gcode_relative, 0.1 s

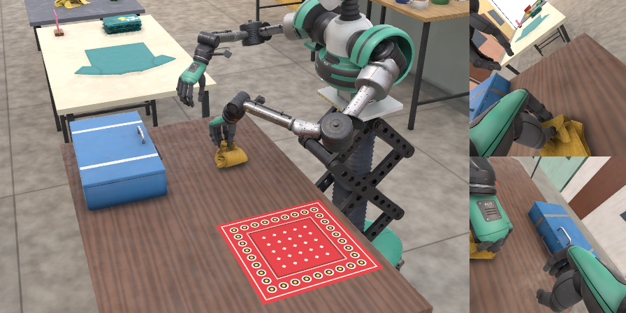R 540 -186 161, 0 -1 -100, 86 51 -1, 34, tips 15 23 124, 21 71 125, 4 71 126, -12 71 122, -28 74 109. L 483 -33 53, -2 0 -100, -23 97 0, 1, tips 15 -34 125, 21 -50 126, 4 -50 125, -13 -47 121, -27 -49 109. Base. Camera 1061 1548 960, -31 -81 -50, -93 37 -2

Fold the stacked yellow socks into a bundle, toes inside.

T1 G91 G1 X7.0 Y-12.6 Z4.3 A0.2 B0.2 C-3.8 S33.2
T2 G91 G1 X0.3 Y-0.1 Z-0.4 A0.0 B0.0 C0.0 S0.0
